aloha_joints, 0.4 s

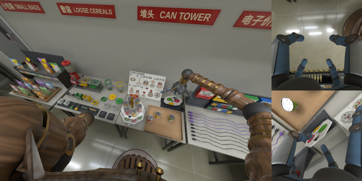R joints 43 74 -97 85 75 -82 46, 745 -248 192, -1 0 -100, 100 -3 -1, 48, tips 0 -33 179, 142 0 161, 0 34 179, -146 0 158. L joints 33 37 88 93 -37 -94 7, 79 782 27, 0 0 -100, 64 -77 0, 120, tips 0 70 179, 69 0 179, 0 -69 179, -69 0 179. Torso joints 453. Base. Camera 111 19 934, 63 15 -76, 23 -97 0
[0.577, 0.644, 1.534, 1.631, -0.646, -1.644, 0.114, 0.61, 0.000, 0.070, 0.179, 0.069, 0.000, 0.179, 0.000, -0.069, 0.179, -0.069, 0.000, 0.179, 0.748, 1.294, -1.688, 1.480, 1.306, -1.439, 0.796, 0.24, 0.000, -0.033, 0.179, 0.142, 0.000, 0.161, 0.000, 0.034, 0.179, -0.146, 0.000, 0.158, 0.453, 0.000, 0.000, 0.000]

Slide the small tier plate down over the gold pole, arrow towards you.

[0.577, 0.645, 1.534, 1.632, -0.646, -1.645, 0.114, 0.62, 0.000, 0.070, 0.179, 0.070, 0.000, 0.179, 0.000, -0.070, 0.179, -0.070, 0.000, 0.179, 0.745, 1.284, -1.708, 1.465, 1.296, -1.412, 0.797, 0.17, 0.000, -0.025, 0.179, 0.146, 0.000, 0.157, 0.000, 0.026, 0.179, -0.146, 0.000, 0.158, 0.453, 0.000, 0.000, 0.000]
